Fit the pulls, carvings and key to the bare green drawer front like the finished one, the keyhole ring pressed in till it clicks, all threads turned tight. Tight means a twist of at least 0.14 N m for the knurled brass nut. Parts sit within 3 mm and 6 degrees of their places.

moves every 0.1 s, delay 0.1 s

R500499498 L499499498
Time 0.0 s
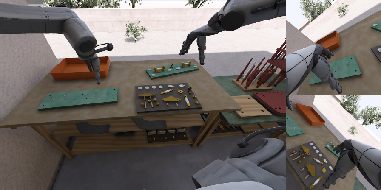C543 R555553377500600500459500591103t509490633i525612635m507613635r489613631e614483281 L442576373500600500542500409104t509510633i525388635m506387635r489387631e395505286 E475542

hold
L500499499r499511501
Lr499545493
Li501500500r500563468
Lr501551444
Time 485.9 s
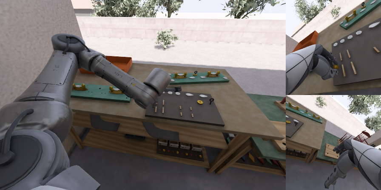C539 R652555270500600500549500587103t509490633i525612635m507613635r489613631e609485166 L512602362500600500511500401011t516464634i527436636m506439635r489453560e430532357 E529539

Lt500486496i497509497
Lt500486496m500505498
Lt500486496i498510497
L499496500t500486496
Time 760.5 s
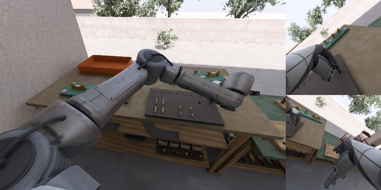C539 R651554270500600500549500587103t509490633i525612635m507613635r489613631e608484166 L598604372503599515481516403019t516467634i526432635m507432635r489457571e503544346 E529539

Le503499498
hold
hold
L498499499
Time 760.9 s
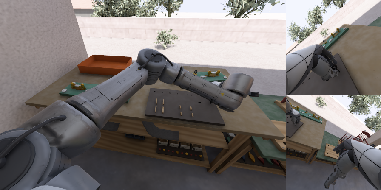C539 R651554270500600500549500587103t509490633i525612635m507613635r489613631e608484166 L598604372503599516481516403019t516467634i526432635m507432635r489457571e503542346 E529539

hold
Lt500498500i500501500m500501500
L499499500t501495500i500504500m500505500
Li500504500
Lt501495500i500505500m500505500
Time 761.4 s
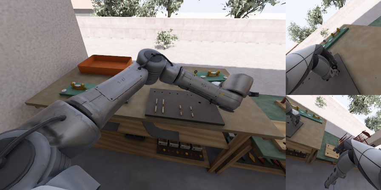C539 R651554270500600500549500587103t509490633i525612635m507613635r489613631e608484166 L598604372503599516481516403013t516464634i526434635m507435635r489457571e503543346 E529539

Lt501496500i500505500m500505500
Lt501496500i500505500m500505500
Lt501496500i500505500m500505500
Lt500501500i500505500m500505500
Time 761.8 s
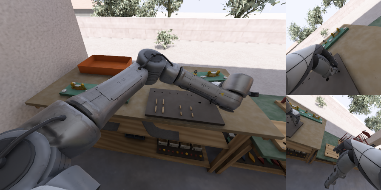C539 R651554270500600500549500587103t509490633i525612635m507613635r489613631e608484166 L598604372503599515481516403003t517459635i526440636m507441636r489457571e503543346 E529539

Lt500497499i499501499m500501499
L498499500500499500500t501491497i499502498m500501498r500500498
Lt502486495i499503498m500502498r500500497
Lt501488496i499505498m500504498r500500497
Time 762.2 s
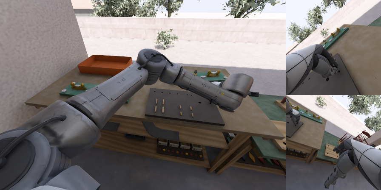C539 R651554270500600500549500587103t509490633i525612635m507613635r489613631e608484166 L598604373502599515482516403000t517458634i526440635m507442635r489457570e503543346 E529539

L499499499t501490497i498506498r500500497
Lt500491497i498507498m499504498r500500497
Lt500493498i499506498m499503499r500500497
Lt500493498r500499497
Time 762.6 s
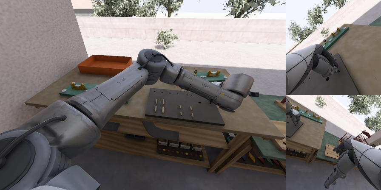C539 R651554270500600500549500587103t509490633i525612635m507613635r489613631e608484166 L598604372502599515482516403000t517457634i525440636m507443635r489457566e503543346 E529539

Lt500494498i499505498m500502499r500499497
Lt500494498r500499497
Lt500494498i499504499r500499498
Lt500493498
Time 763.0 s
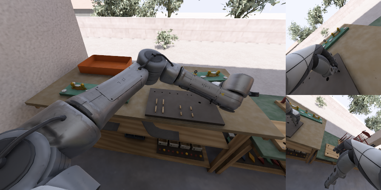C539 R651554270500600500549500587103t509490633i525612635m507613635r489613631e608484166 L598604372503599515482516403000t517458634i526441635m507443635r489455562e503543346 E529539

L499498500t500493498r500498499
L499496500t500494498
L499492500t500494498
L498489499t500494498
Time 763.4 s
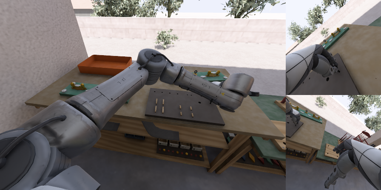C539 R651554270500600500549500587103t509490633i525612635m507613635r489613631e608484166 L598603372503599515482516403000t517457634i526440636m507443635r489453561e503542346 E529539

L498487499t500494498
L499484500t500494498
L499483500t500494498
L498488500t500494498
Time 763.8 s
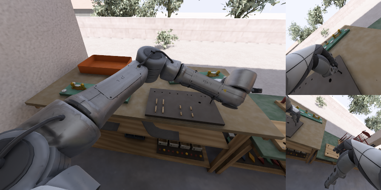C539 R651554270500600500549500587103t509490633i525612635m507613635r489613631e608484166 L598598372503599516482516403000t517458634i526441636m507443635r489453561e503539346 E529539

L498494500t500494498
Lt500494498
Lt499494498
Lt499494498m500501499
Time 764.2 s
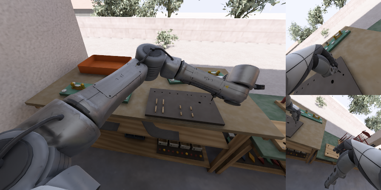C539 R651554270500600500549500587103t509490633i525612635m507613635r489613631e608484166 L598595373503599515482516403000t517458634i526441636m507443635r489453561e502538346 E529539

Lt499494498
L499498499t499494498
L499493499t499494498
L497486500t499494498
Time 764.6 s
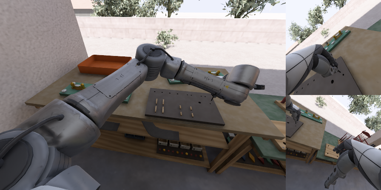C539 R651554270500600500549500587103t509490633i525612635m507613635r489613631e608484166 L598595372503599515482516403000t517458634i526441636m507442635r489453561e503538346 E529539

L488477502t499494498
L477471504499501500500t499494498e480480509
L463475508t499493498i499505498e465480515
L452484510499501500500t499492497m500503499e454488519
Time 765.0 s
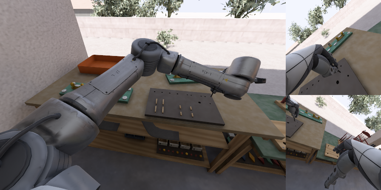C539 R651554270500600500549500587103t509490633i525612635m507613635r489613631e608484166 L592586374503599515481515403000t517458634i526441636m507442635r489453561e493531350 E529539

L446493512499501500500t499491497i499506498e449494519
L445497512499501500500t499490497e448496516
L446499511499501501500t499490497m499504499e447498513
L446499511499501501500t499490497e449497509
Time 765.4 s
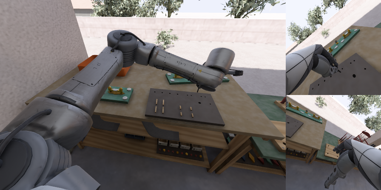C539 R652554270500600500549500587103t509490633i525612635m507613635r489613631e609484166 L570583379504599515480515403000t517457634i526441636m507442635r489453561e470529357 E529539

L445500512499501501500t499491496i498507497e447497506
L444500512499501501500t499490496e446498503
L445500512499501500500t499490496e446499500
L446500512499501500500t499490497e446501497
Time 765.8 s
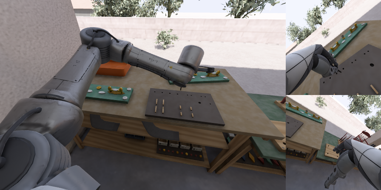C539 R652554270500600500549500587103t509490633i525612635m507613635r489613631e609484166 L547583384504599514478514404000t517457634i526441635m506443635r489453561e447527358 E529539

L446499512t499490497e447499493
L445500511499501501500t499490497e447498489
L446499511499502501500t499490497e448498486
L446499511t499490497e449498483
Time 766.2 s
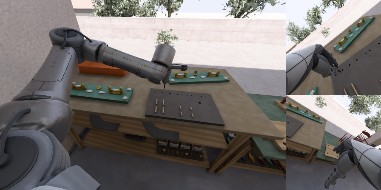C539 R652554270500600500549500587103t509490633i525612635m507613635r489613631e609484166 L524583389504599513476513404000t517457634i526441635m506443635r489453561e423527354 E529539

L446499512t499490497e451498480
L447500511499501500500t499490496e454498477
L447499511t499490496e454497474
L446499511499501500500t499490496e458496472
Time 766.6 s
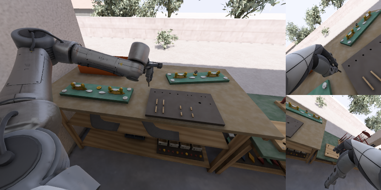C539 R652554270500600500549500587103t509490633i525612635m507613635r489613631e609484166 L502583394504599512474513404000t517457634i526441635m506443635r489453561e403526344 E529539

L446499512t499490497
L447499512500501501500t499490497
L446499511500501501500t499490497
L447499511499501500500t499490497i499506498
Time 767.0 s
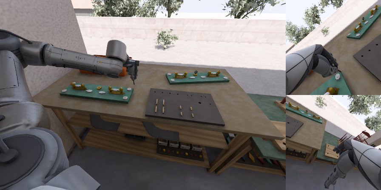C539 R652554270500600500549500587103t509490633i525612635m507613635r489613631e610484166 L479583399503599511473512405000t517457634i526441635m506443635r489453561e387524330 E529539

L446499511499501500500t498490496
L446499511500501500500t498490496
L447499511500501500500t498490497
L447499511500501500500t498490497
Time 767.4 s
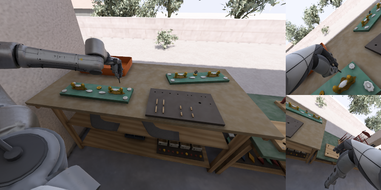C539 R652554270500600500549500587103t509490633i525612635m507613635r489613631e610484166 L456583404504599511471511405000t517457634i526441635m506443635r489453561e377522317 E529539

L447500510500501500500t498490497
L448501510500501501500t498490497
L451505510499501501500t498490496
L456510509499501500500t498490496
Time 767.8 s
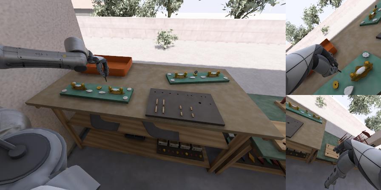C539 R652554270500600500549500587103t509490633i525612635m507613635r489613631e610484167 L433584409504599510469511406000t517457634i526441635m506443635r489453561e372520309 E529539

L470515506t498490496
L485516502t498490497
L495514500t498491497
L500508499t498490497
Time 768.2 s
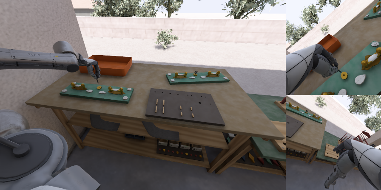C539 R652554270500600500549500587103t509490633i525612635m507613635r489613631e610484166 L422591412504600509468510406000t517457634i526441635m506443635r489453561e371521308 E529539

L501504499t498490497
Lt498490497
L500500499t498490496
Lt498490496
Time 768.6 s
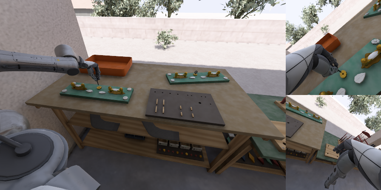C539 R652554270500600500549500587103t509490633i525612635m507613635r489613631e610484166 L422593412504599509468510406000t517457634i526441635m506443635r489453561e371521308 E529539

Lt498490496
Lt498491497
Lt498491497
Lt498491497
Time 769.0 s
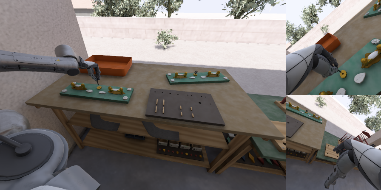C539 R652554270500600500549500587103t509490633i525612635m507613635r489613631e610484166 L422593412504600509469510406000t517457634i526441635m506443635r489453561e372521308 E529539

L501498498t498490497
Lt498490497
Lt498490497
Lt497490497
L501499499t497490496
Lt497490496
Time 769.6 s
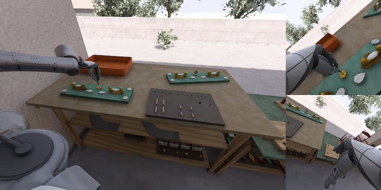C539 R652554270500600500549500587103t509490633i525612635m507613635r489613631e610484167 L423593412504599509469510406000t517457634i526441635m506443635r489453561e371521308 E529539

L500501499501500501500t497491496
L500504499501500503500t497491497
L501507499501499503500t497491497
L501508499501499502500t497490497
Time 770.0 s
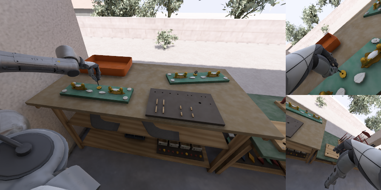C539 R652554270500600500549500587103t509490633i525612635m507613635r489613631e610484167 L423594412501599510468510406000t517458634i526442635m506443635r489453561e372521309 E529539

L500506499t497490497i498506498
L500503499t497490497
Lt497490497
Lt497490497
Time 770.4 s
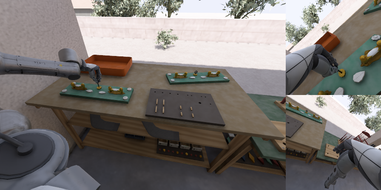C539 R652554270500600500549500587103t509490633i525612635m507613635r489613631e610484166 L423597412500599511469510405000t517457634i526441635m506443635r489453561e372522310 E529539

Lt497491496i498507497
Lt497491496
Lt497491496
Lt497490497i499506498
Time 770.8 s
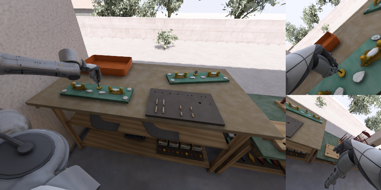C539 R652554270500600500549500587103t509490633i525612635m507613635r489613631e610484166 L423597412500599511469510405000t517458634i525442635m506444635r489453561e372522310 E529539

L499499499t497492498i499505498m500501499r500500499
L499500499t497493498i499504498
L499502499t497493498
L500504499t497493498r500500501
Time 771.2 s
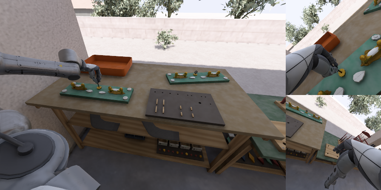C539 R652554270500600500549500587103t509490633i525612635m507613635r489613631e610484166 L423598412500599511469510406000t517458634i525441635m506443635r489453560e372522310 E529539

L500504499t497493498
L500504499t497493498
Lt497492497
L499499499t497491497i499506498m500503499
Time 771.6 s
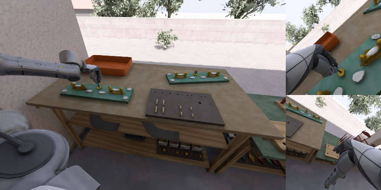C539 R652554270500600500549500587103t509490633i525612635m507613635r489613631e610484167 L423598412500599511469511406000t517457634i525441635m506443635r489453561e372522311 E529539

Lt497491497r500500499
Lt497491497
Lt497491497
Lt497491497
